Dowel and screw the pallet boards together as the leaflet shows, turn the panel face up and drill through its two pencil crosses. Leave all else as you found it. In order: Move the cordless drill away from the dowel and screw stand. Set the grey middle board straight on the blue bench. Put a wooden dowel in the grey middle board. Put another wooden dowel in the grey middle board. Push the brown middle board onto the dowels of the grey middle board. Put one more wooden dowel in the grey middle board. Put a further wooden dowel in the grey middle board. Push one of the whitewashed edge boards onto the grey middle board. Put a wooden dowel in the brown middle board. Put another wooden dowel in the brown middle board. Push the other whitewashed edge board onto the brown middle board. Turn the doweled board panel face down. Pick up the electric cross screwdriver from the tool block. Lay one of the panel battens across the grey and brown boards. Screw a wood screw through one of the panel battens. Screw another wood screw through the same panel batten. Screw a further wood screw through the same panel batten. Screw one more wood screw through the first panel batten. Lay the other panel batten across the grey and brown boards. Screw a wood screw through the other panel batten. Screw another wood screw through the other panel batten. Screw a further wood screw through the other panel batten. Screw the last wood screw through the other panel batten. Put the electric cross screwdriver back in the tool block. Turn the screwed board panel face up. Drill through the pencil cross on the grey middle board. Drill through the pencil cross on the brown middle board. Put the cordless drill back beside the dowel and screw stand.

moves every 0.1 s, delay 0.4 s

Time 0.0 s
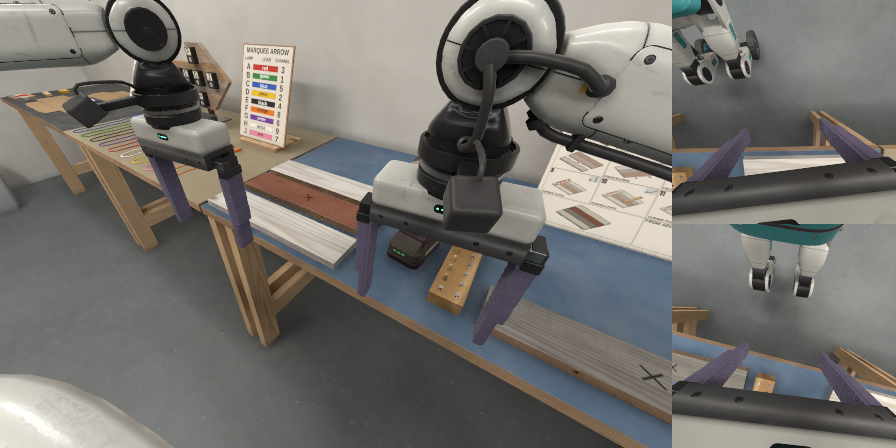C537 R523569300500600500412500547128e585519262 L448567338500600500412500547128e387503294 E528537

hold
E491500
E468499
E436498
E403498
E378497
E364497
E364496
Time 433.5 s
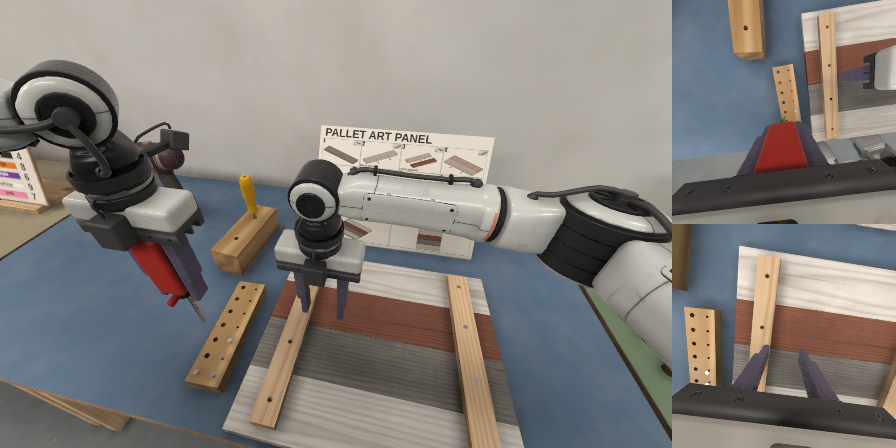C540 R495611321500600501598501479054e568545301 L443584311500600500598500480042e380513270 E500540

R548498500
R549498500
R545498500
R527499500
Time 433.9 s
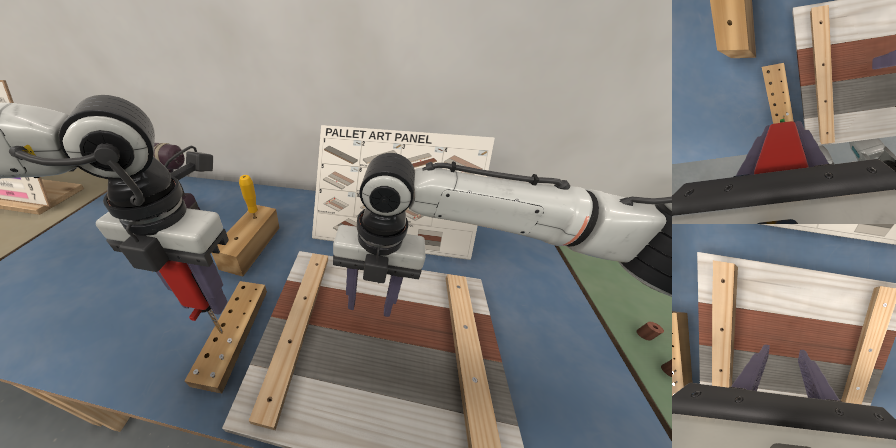C540 R517609321499600501598501479054e588544295 L447591310500600500598500480042e382514274 E500540

R509499500
hold
hold
hold
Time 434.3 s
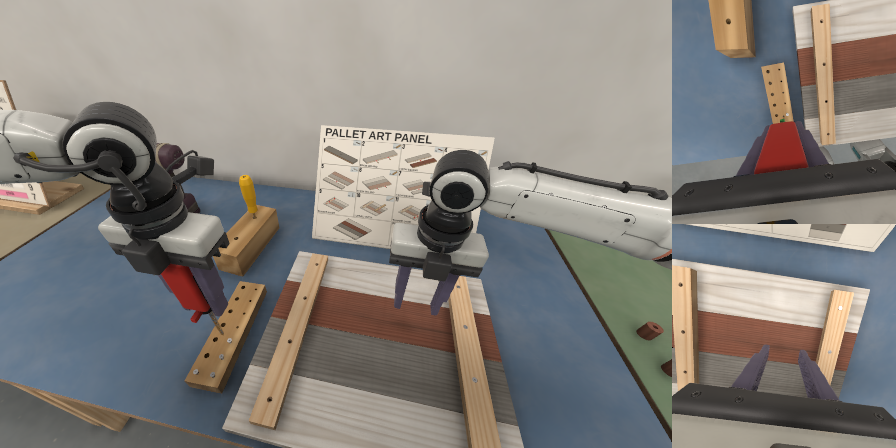C540 R535608321500600501598501479054e604544286 L447591310500600500598500480042e382514274 E500540

L504503499
L507507498
L506508498
L502506499
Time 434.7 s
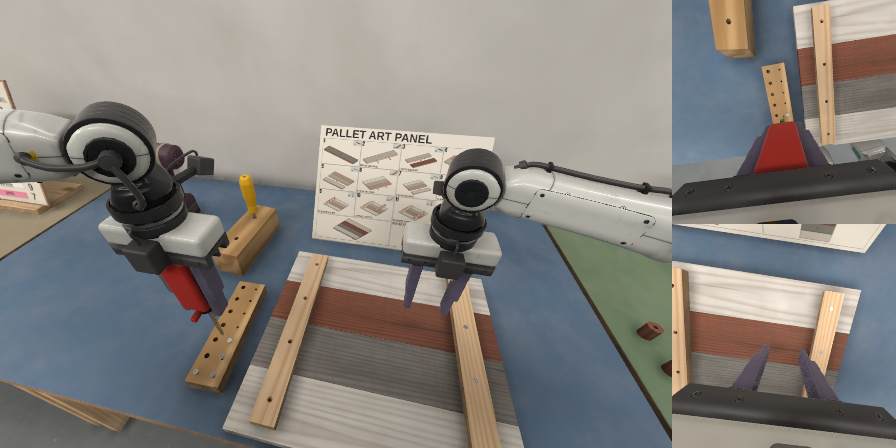C540 R540608321500600500598500479054e606544285 L447591310500600500598500480042e382514274 E500540

L500504500
L500504500
L500504500
R500501500 L499504500499500500500
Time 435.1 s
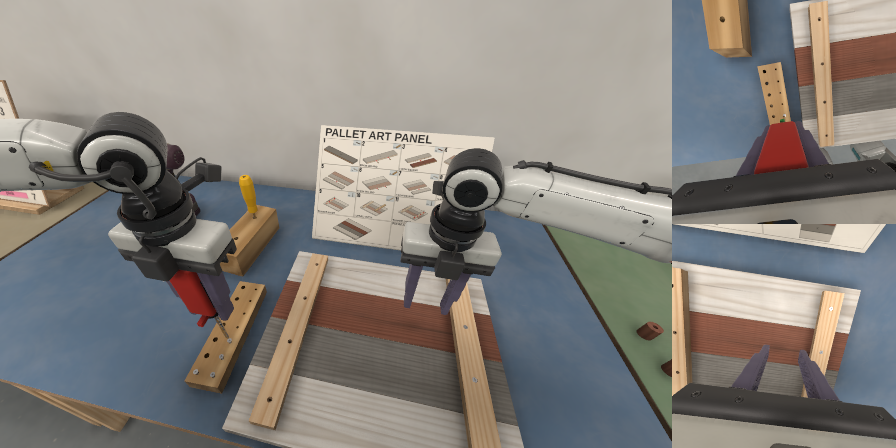C540 R540608321500600500598500479054e606544285 L449594310500600500598500480042e383515275 E500540

L499503499
hold
hold
hold
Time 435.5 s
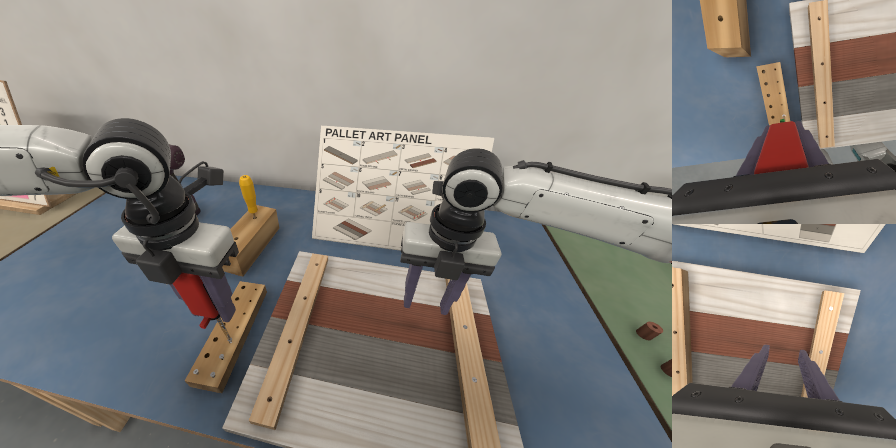C540 R540608321500600500598500479054e606544285 L449595310500600501598500480042e383515276 E500540

hold
hold
hold
L499496500
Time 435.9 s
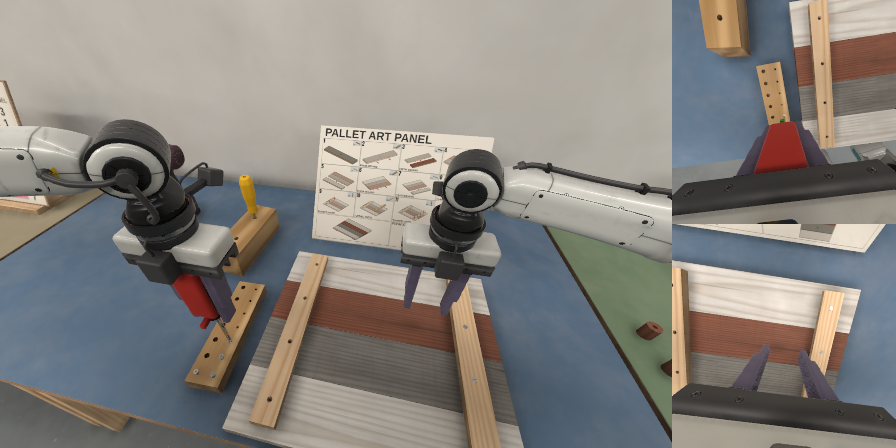C540 R540608321500600500598500479054e606544285 L449595310500600500598500480042e383516276 E500540

L500488500
L502477500
L506470500
L519471500
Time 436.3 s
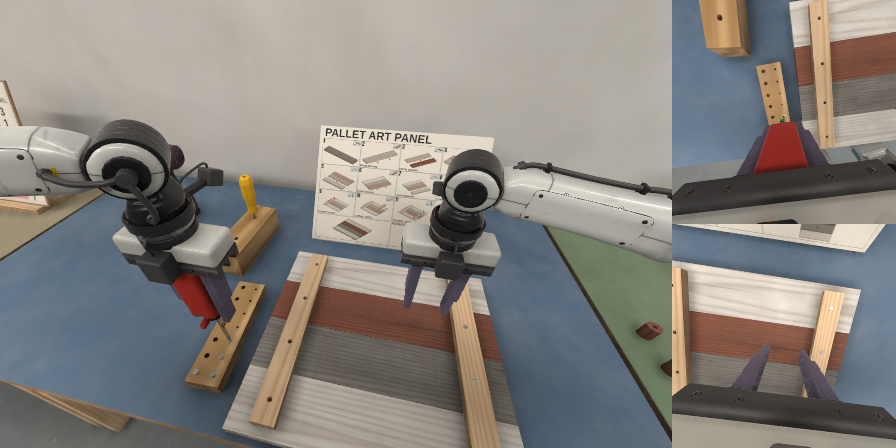C540 R540608321500600500598500479054e606544285 L449595310500600500598500480042e383516276 E500540

L532476501e525481515
L540487501e530484519
L542497502e533490521
L537506501e530496519
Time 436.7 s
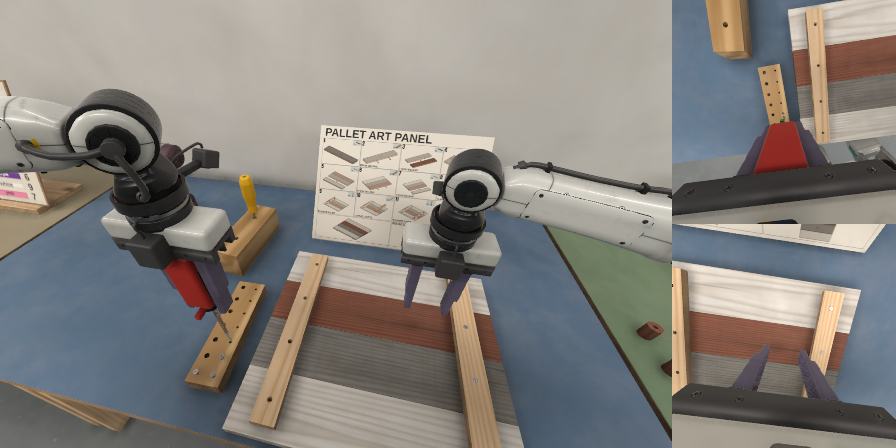C540 R540608321500600500598500479054e606544285 L450588310500600500598500480042e384513275 E500540

L531508501e524498514
L518506500
hold
hold
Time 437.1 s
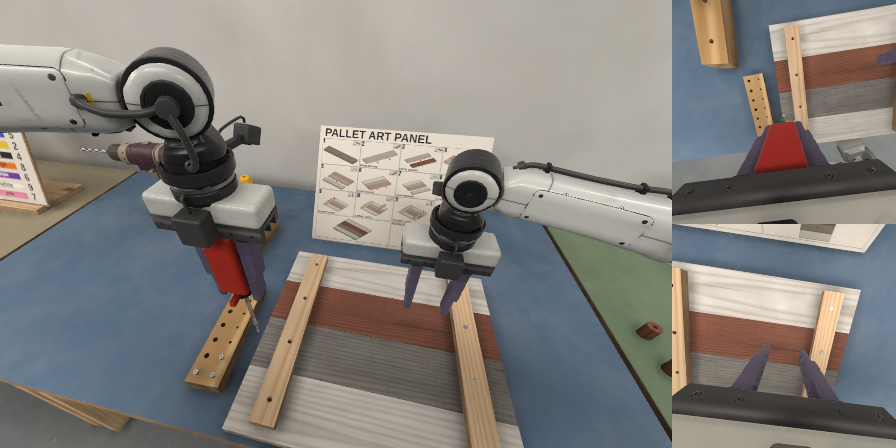C540 R540608321500600500598500479054e606544285 L466581310499600500598501480042e397506283 E500540

hold
hold
hold
hold
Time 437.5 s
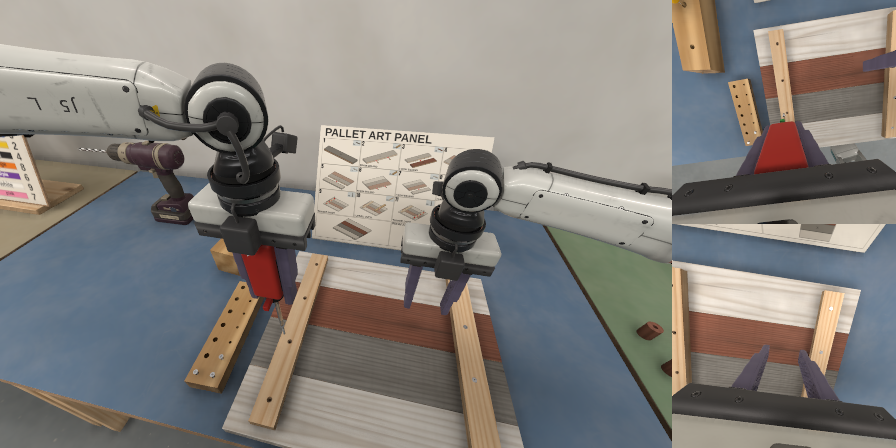C540 R540608321500600500598500479054e606544285 L475584310500600500598500480042e404506287 E500540

hold
L499499501
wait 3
L504505498
L508511496
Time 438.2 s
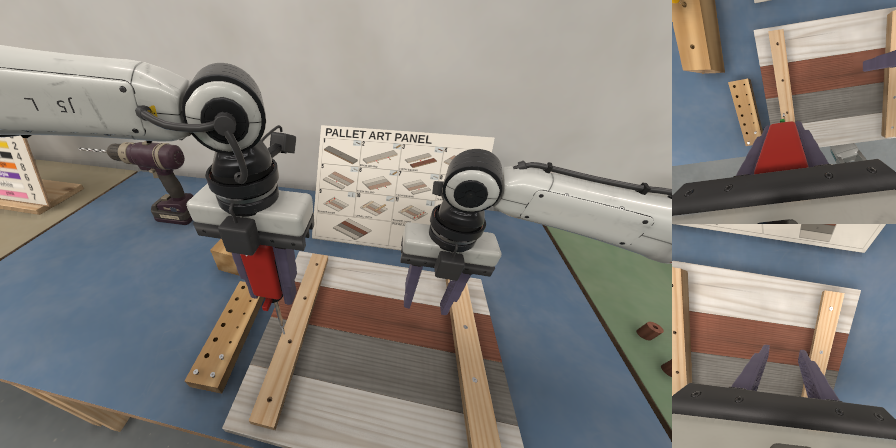C540 R540608321500600500598500479054e606544285 L475584311500600500598500480042e404506287 E500540

L506513497
L502512499
L500511499
L499514499
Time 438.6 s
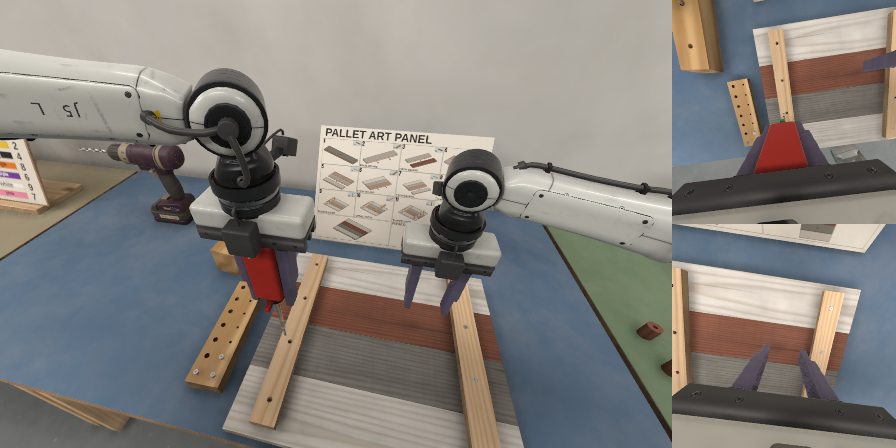C540 R540608321500600500598500479054e606544285 L476585310500600500598500480042e405506288 E500540

L498514500
L500506499
L500505499
L500506499
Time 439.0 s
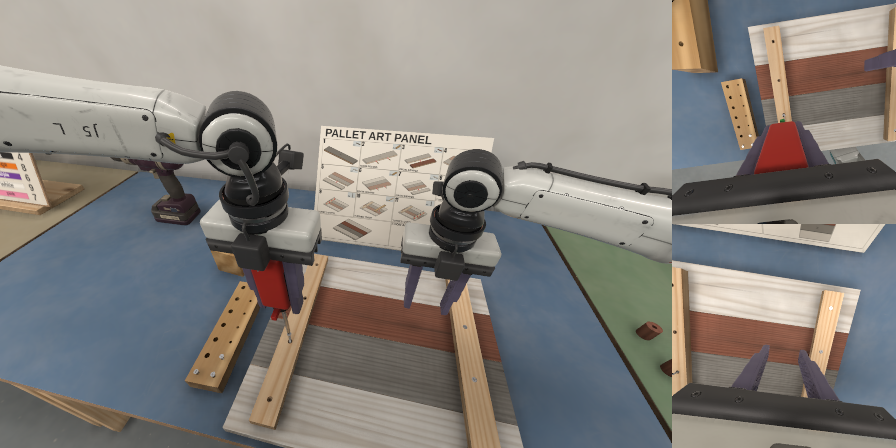C540 R540608321500600500598500479054e606544285 L477590310500600500598500480042e406508289 E500540

hold
L499505500
hold
L499505500500501500500
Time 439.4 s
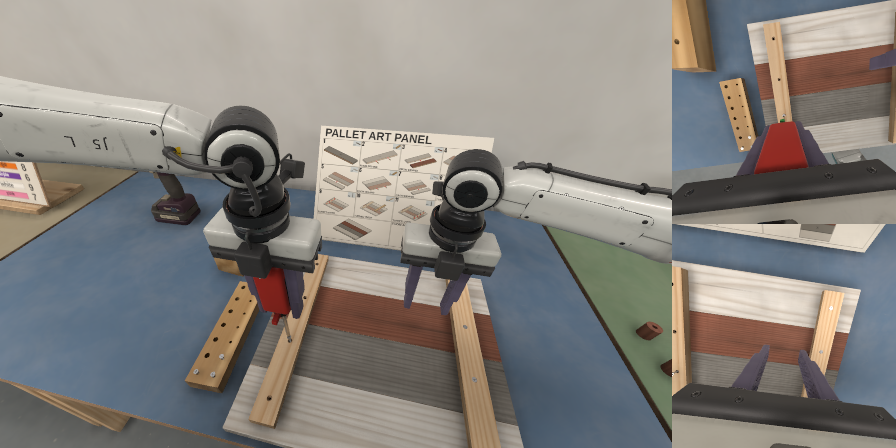C540 R540608321500600500598500479054e606544285 L477592310500600501598500480042e406509290 E500540

hold
hold
hold
hold
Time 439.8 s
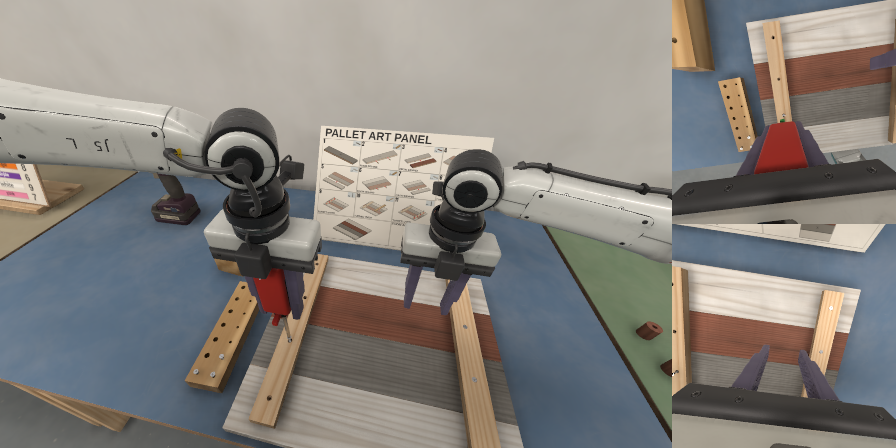C540 R540608321500600500598500479054e606544285 L477593310500600500598500480042e406510290 E500540

hold
hold
hold
hold
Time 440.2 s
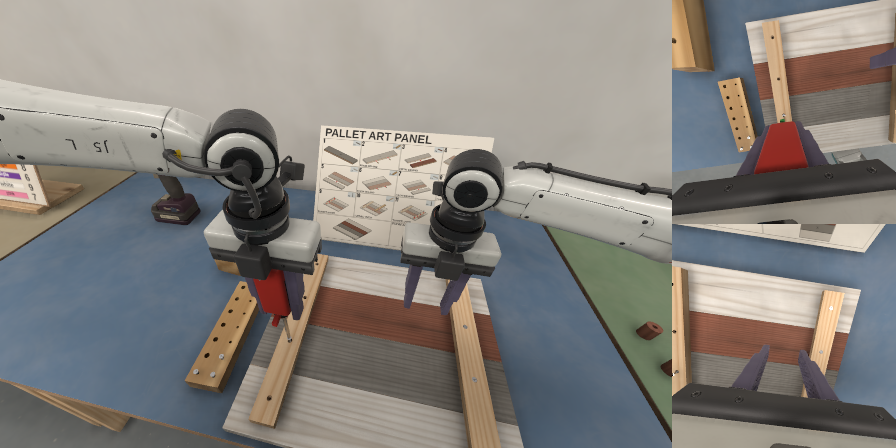C540 R540608321500600500598500479054e606544285 L477593310500600500598500480042e406510290 E500540

hold
hold
hold
hold
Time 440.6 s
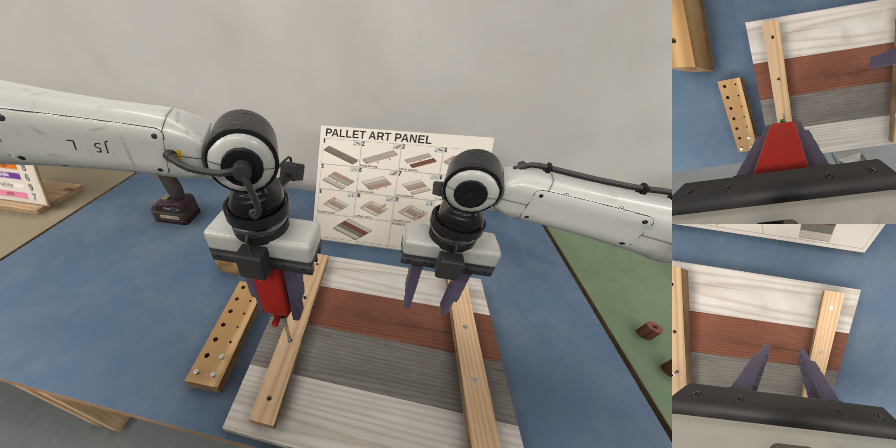C540 R540608321500600500598500479054e606544285 L477593310500600500598500480042e406510290 E500540

hold
L499506501
L499509501
L499511501
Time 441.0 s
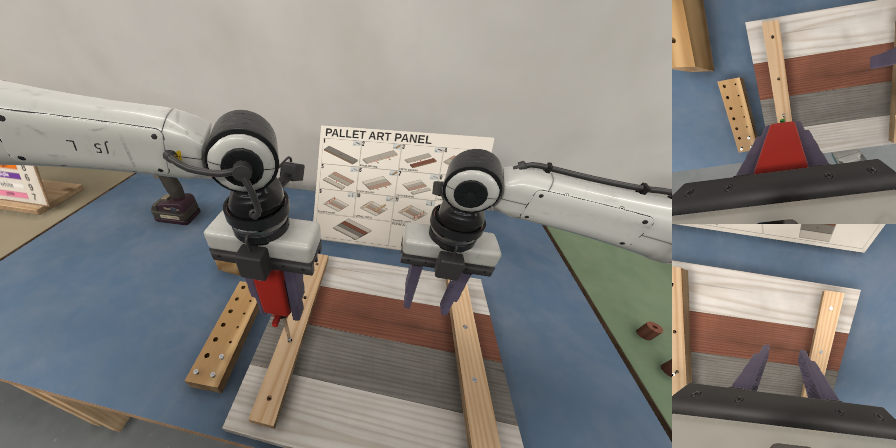C540 R540608321500600500598500479054e606544285 L477593310500600500598500480042e406510290 E500540

L499513501
L499514501
hold
hold
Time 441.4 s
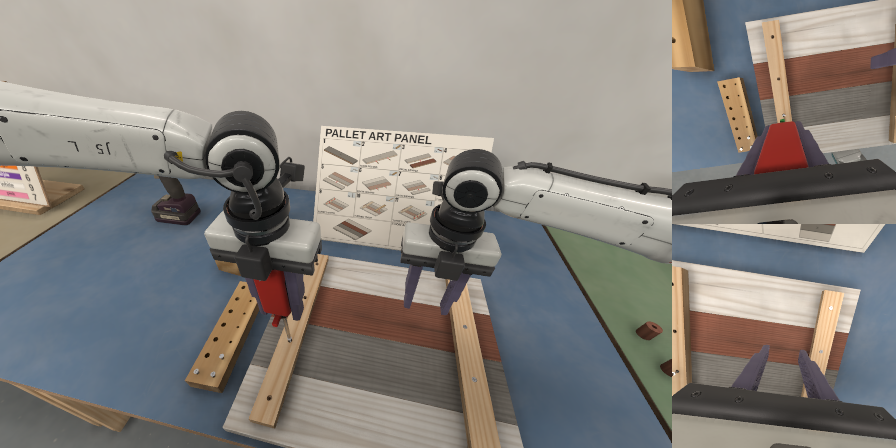C540 R540608322500600500598500479054e606544286 L477593310500600500598500480042e406510290 E500540

L499514501
hold
L499514501
hold
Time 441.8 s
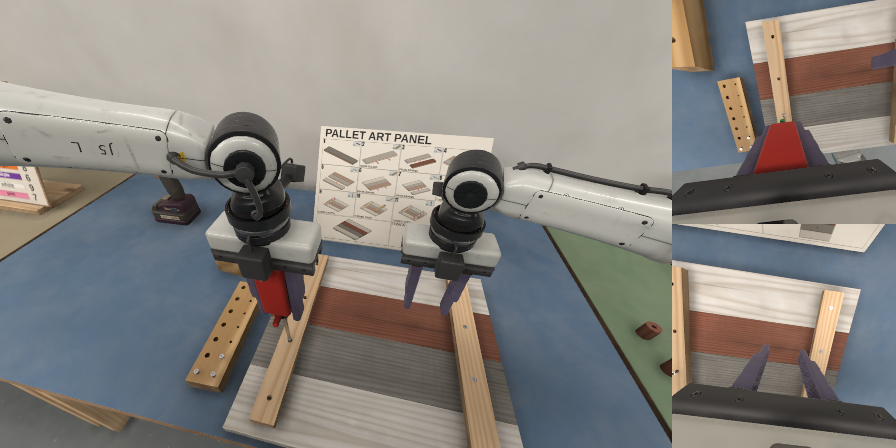C540 R540608322500600500598500479054e606544286 L477593310500600500598500480042e406510291 E500540

hold
L499514501
hold
hold
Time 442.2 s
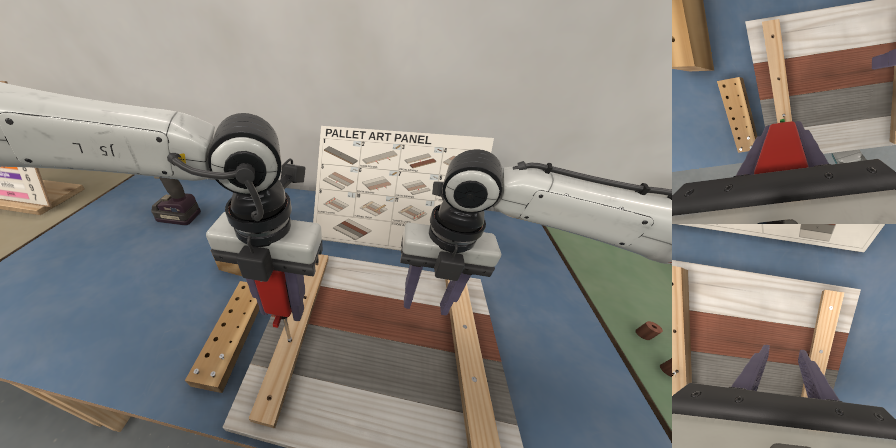C540 R540608322500600500598500479054e606544286 L477594310500600500598500480042e406510291 E500540

hold
L499513501
L499514501
hold
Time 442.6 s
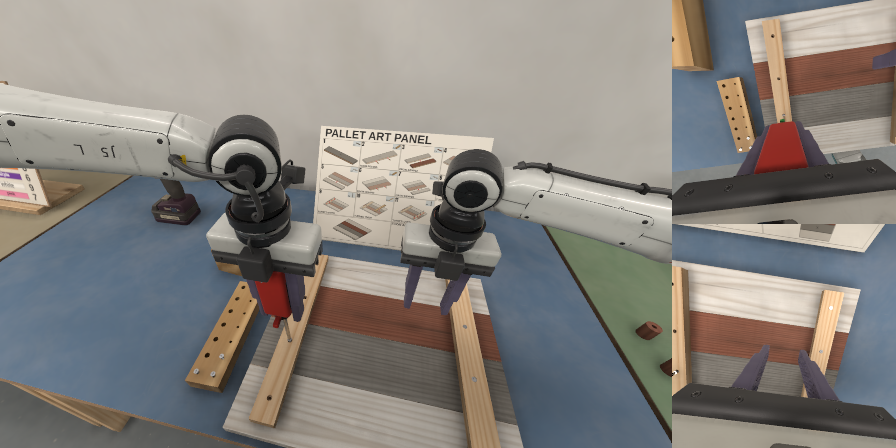C540 R540608322500600500598500479054e606544286 L477594310500600500598500480042e406511291 E500540

hold
hold
L499514501
hold
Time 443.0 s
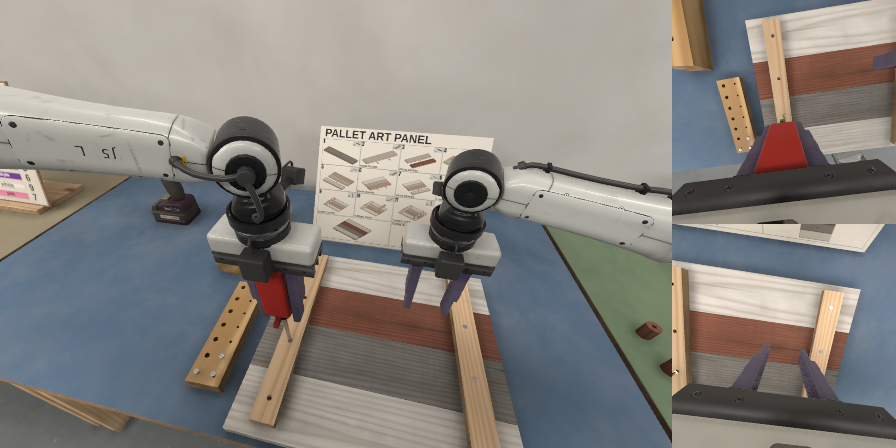C540 R540608322500600500598500479054e606544286 L477594310500600500598500480042e406511291 E500540

L499514501
hold
L499514500
hold
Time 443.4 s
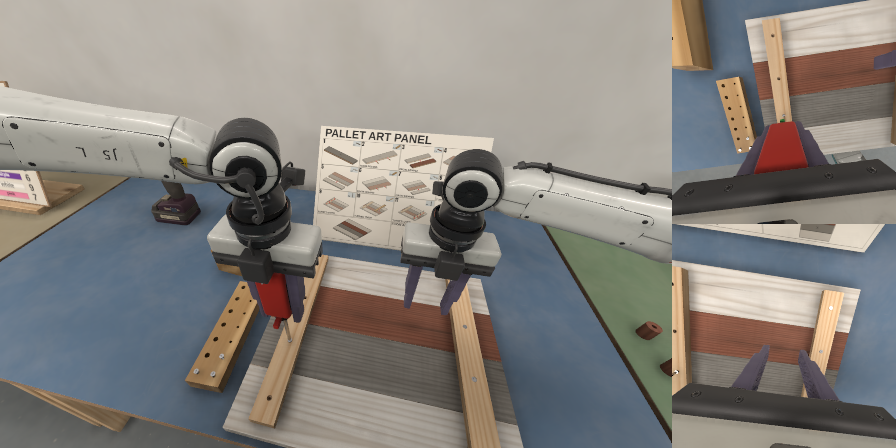C540 R540608322500600500598500479054e606544286 L477595310500600500598500480042e406511291 E500540

L499514501
L499514501
L499514501
hold
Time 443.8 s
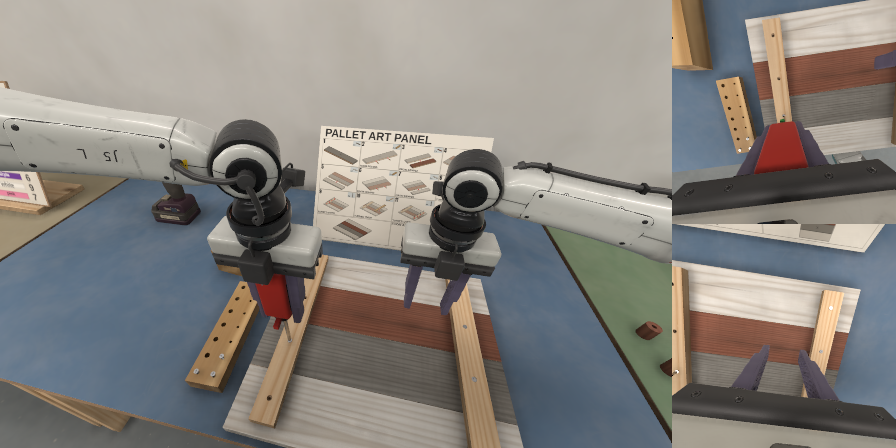C540 R540608322500600500598500479054e606544286 L477595310500600500598500481042e406511291 E500540

L499514501
hold
L499515501
hold
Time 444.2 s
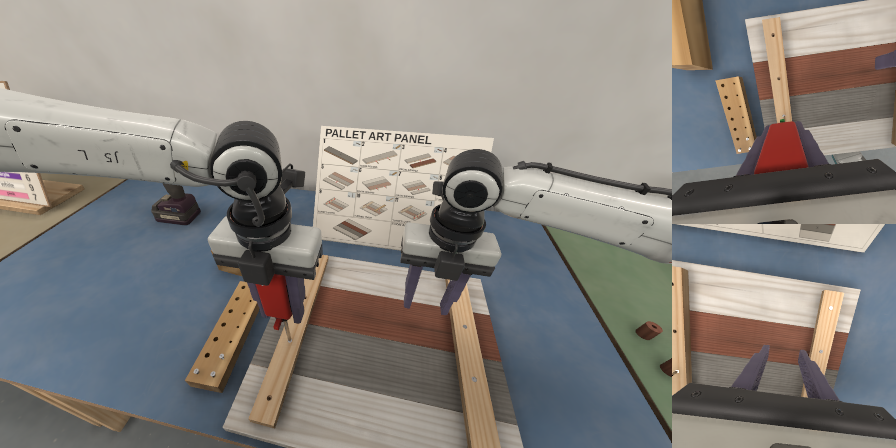C540 R540608322500600500598500479054e606544286 L477596310500600500598500481042e406511291 E500540

hold
L499508500
L498501500
L493489499
L485478498
L470476494
L457482491500501500500
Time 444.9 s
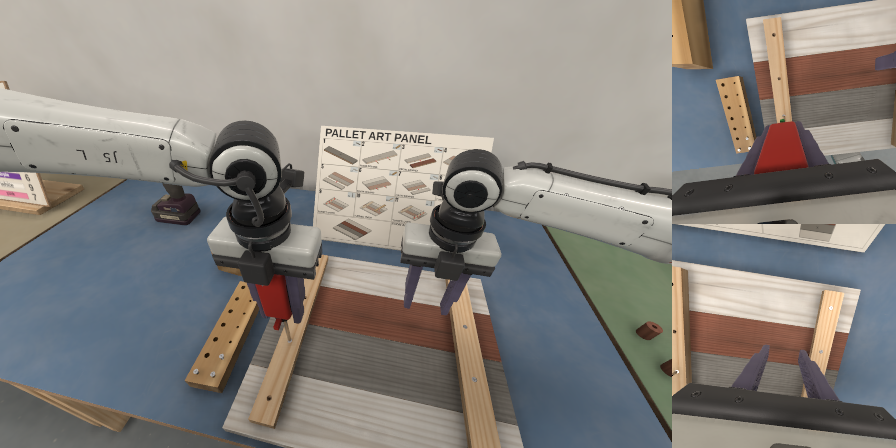C540 R540608321500600500598500479054e606544285 L477595310500600500598500482042e406511291 E500540

L453491490500501500500
L456498491500501500500
L463506492e472508475
L470512494
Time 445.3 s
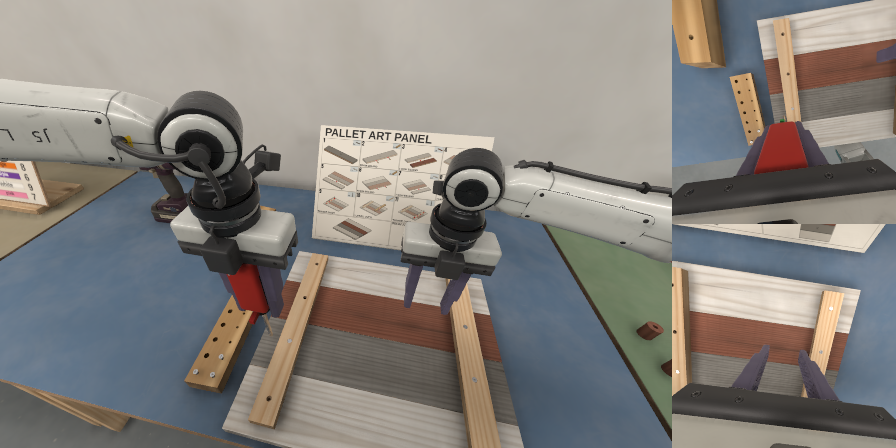C540 R540607321500600500598500479054e606544285 L467588308500600501598500479042e399509285 E500540

L481513496
L491510498
L497505500
hold
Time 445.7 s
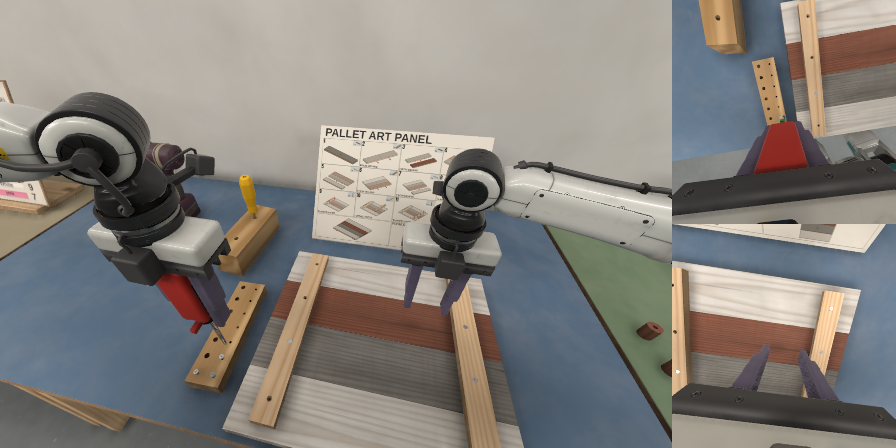C540 R540608321500600500598500479054e606544285 L449588304501600501597499478042e382513273 E500540

hold
hold
hold
hold
